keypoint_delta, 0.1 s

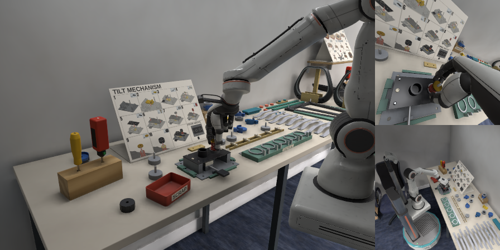R 114 391 979, 0 100 0, -16 0 99, 39, tips 22 37 177, 33 98 179, 9 96 178, -14 57 94, -31 55 85. Base. Camera 476, 0 31 95, 100 -1 0

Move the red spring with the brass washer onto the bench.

R500500500498500509502500491t500504500i500493500m500494500r500500500l500500500 B500500500
